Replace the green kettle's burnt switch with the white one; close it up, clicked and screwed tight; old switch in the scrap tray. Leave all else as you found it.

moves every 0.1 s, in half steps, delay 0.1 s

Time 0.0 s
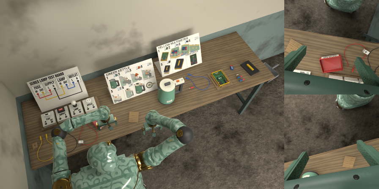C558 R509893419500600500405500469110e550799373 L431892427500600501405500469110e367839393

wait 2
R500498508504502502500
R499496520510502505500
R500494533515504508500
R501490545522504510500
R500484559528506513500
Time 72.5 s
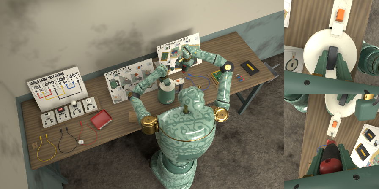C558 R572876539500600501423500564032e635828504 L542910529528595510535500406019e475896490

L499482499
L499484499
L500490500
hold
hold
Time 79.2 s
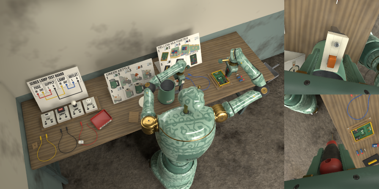C558 R647862516500600500486500599032e689842468 L563915537500600500535500406054e505880499

L500500500
L500500500501500499460
L500498497501500499460
L500498497500500500460
L499500499500502500490
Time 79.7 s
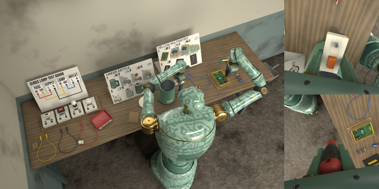C558 R647862516500600500486500599032e689842468 L564916536500600500535500406038e505880499

L499498499500500500490
L499498499500500500490
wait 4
L497496500
L497492500
L499488499
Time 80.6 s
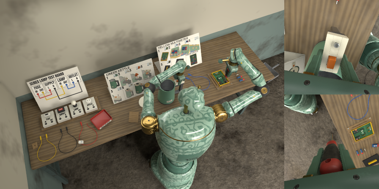C558 R647862516500600500486500599032e689842468 L563916536501600500535500406038e505880499

L501486499
L499490499
L499492499
L499492499
L499490499
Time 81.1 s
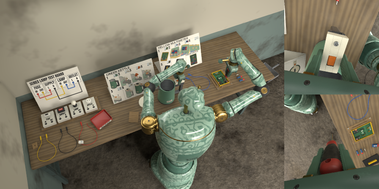C558 R647862516500600500486500599032e689842468 L563913537500600501535500406038e505879499

L499486499
L499484499
hold
L501496499
hold
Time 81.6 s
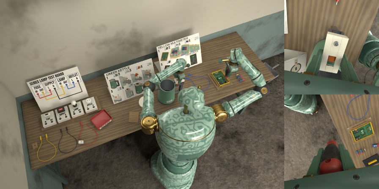C558 R647862516500600500486500599032e689842468 L563911536500600501535500406038e505876499

hold
L497486497
L496472490
L492460467
L483456440499500501500
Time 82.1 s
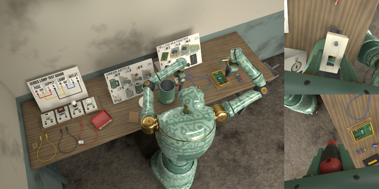C558 R647862516500600500486500599032e689842468 L563907535501600501535501406038e504874499

L467468413
L451486396497502500500
L430498396
L411504405
L402516416
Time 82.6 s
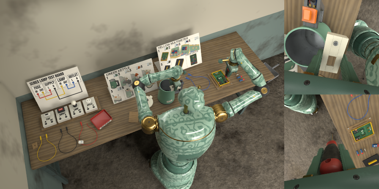C558 R647862516500600500486500599032e689842468 L550901511501600502534501406038e485867496

L403530423496502501500
L419556438e418550461
L440580452e441576465
L459604467499502501500
L473620479
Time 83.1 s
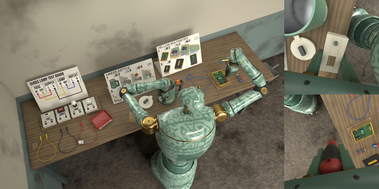C558 R647862516500600500486500599032e689842468 L529916494501600500533500406038e461877486

L486626488
L495624494501502499500
L499620496e506614444
L500610497e511602441
L501588499
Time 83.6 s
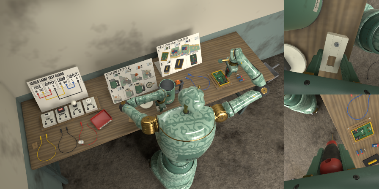C558 R647862516500600500486500599032e689842468 L527950492500600499532499405038e458907474

L500562500
L500534500
L500514500500500500516
hold
hold
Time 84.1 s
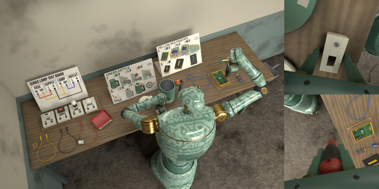C558 R647862516500600500486500599032e689842468 L526962492500600500532499405054e460919466

L500500500
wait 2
L500486500
L500470500
L499444499
L499418499
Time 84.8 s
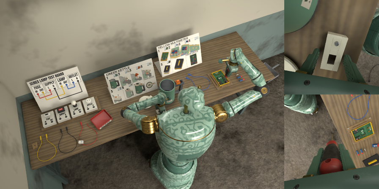C558 R647862516500600500486500599032e689842468 L527959492500600500532499405054e460917468

L500396500
L501386501
L503382506499498501500e501398548
L507380510499498501476e508396541
L515384519500498500500
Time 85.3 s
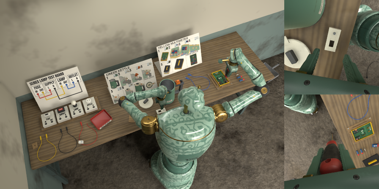C558 R647862516500600500486500599032e689842468 L527932493500600500532500405054e457894480

L524392527500498500500
L538412541
L551430562
L564456577500498500500
L572478586
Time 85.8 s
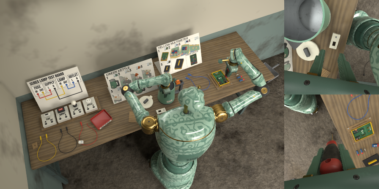C558 R647862516500600500486500599032e689842468 L535906503500600500533500406030e467870490

L575492591
L575498591
L575502589503498500500e604516522
L568502581
L552504561
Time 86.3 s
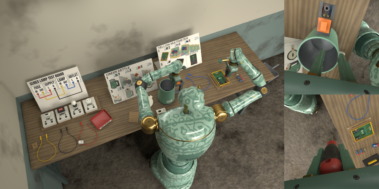C558 R647862516500600500486500599032e689842468 L555902527500600499534499406030e493869498

L532504538
L513502518
hold
hold
hold
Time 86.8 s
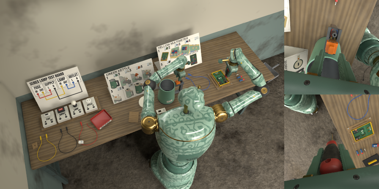C558 R647862516500600500486500599032e689842468 L563903536500600499535499406030e506870499

L500510500
L500522500501500499500
L500532500
L500536500
L500530500
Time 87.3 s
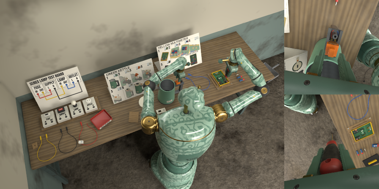C558 R647862516500600500486500599032e689842468 L563907536500600500535500406030e505874499

L499520499
L499510499
hold
hold
L501498499500500500470
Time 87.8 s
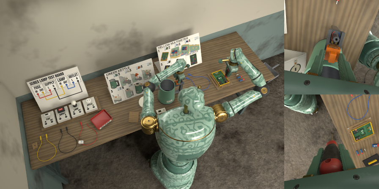C558 R647862516500600500486500599032e689842468 L563912537500600500535500406030e504878499

hold
hold
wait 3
L499496499
L499492499
L499488499
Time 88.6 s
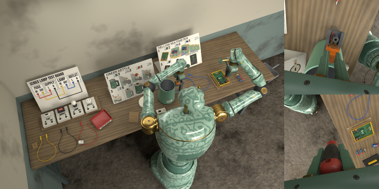C558 R647862516500600500486500599032e689842468 L563912536500600500535500406013e505878499

L499488499
L500486500
L500486500
L500490497
hold
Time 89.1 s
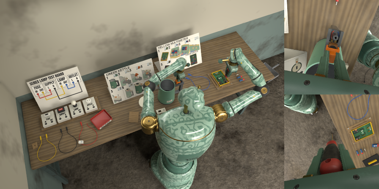C558 R647862516500600500486500599032e689842468 L563908536500600500535500406013e505875499

hold
hold
L499486499
L497470494
L494454473
L487446447500502500500
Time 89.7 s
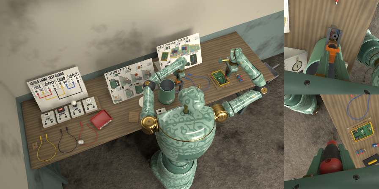C558 R647862516500600500486500599032e689842468 L563905536500600500535500406013e504872499

L473460417
L455480397
L433494402
L412500415496502501500
L397510429
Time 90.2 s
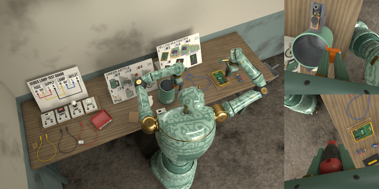C558 R647862516500600500486500599032e689842468 L553897515501600502534502406013e486864496

L388518439e390518456
L391530445e395534450
L399546451499502501500
L413570458
L425590462
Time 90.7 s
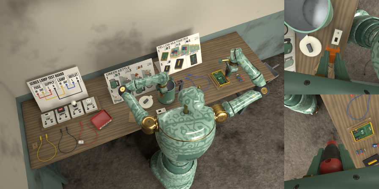C558 R647862516500600500486500599032e689842468 L525904499501600501533501405013e458870484

L435602467499502501500
L441606470
L450608475500502500500
L463612480e481598423
L478610488e499594433
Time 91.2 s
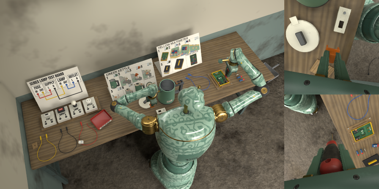C558 R647862516500600500486500599032e689842468 L509928491500600500532500405013e443894465

L492606494
L499582499
L501556499
L503532500
L501514501501500499517
